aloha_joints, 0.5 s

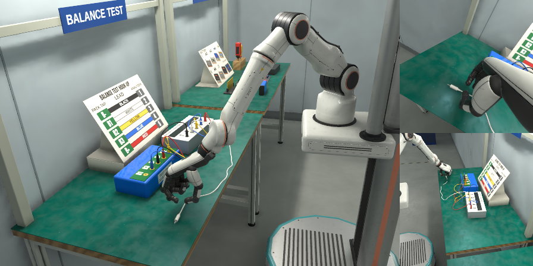R joints -47 46 96 105 -21 -49, 580 492 41, 0 23 -97, 100 0 0, 7, tips 24 46 155, 25 87 157, 9 62 105, -14 58 94, -30 55 84. Torso joints 582. Base. Camera 229 1411 756, 26 -87 -42, -96 -26 -5
[-0.815, 0.799, 1.678, 1.831, -0.370, -0.855, 0.05, 0.024, 0.046, 0.155, 0.025, 0.087, 0.157, 0.009, 0.062, 0.105, -0.014, 0.058, 0.094, -0.030, 0.055, 0.084, 0.582, 0.000, 0.000, 0.000]

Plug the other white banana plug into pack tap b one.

[-0.835, 0.892, 1.576, 1.882, -0.393, -0.886, 0.05, 0.023, 0.046, 0.155, 0.025, 0.087, 0.157, 0.009, 0.062, 0.105, -0.014, 0.058, 0.094, -0.030, 0.055, 0.084, 0.582, 0.000, 0.000, 0.000]
